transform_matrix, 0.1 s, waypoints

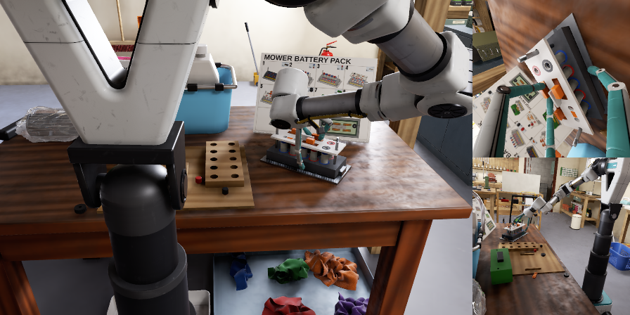R 607 -361 95, 57 -35 -74, 12 93 -34, 77, tips 0 -22 199, 81 47 199, -18 7 199. Base. Camera -447 -154 596, 88 2 -47, 3 -100 0
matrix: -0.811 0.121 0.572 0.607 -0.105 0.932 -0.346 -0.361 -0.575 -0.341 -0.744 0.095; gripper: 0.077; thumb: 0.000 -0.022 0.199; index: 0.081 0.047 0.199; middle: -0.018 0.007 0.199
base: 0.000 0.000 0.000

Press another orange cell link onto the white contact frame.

matrix: -0.826 0.116 0.551 0.606 -0.096 0.935 -0.341 -0.363 -0.555 -0.335 -0.762 0.095; gripper: 0.061; thumb: 0.000 -0.013 0.199; middle: -0.008 0.015 0.201
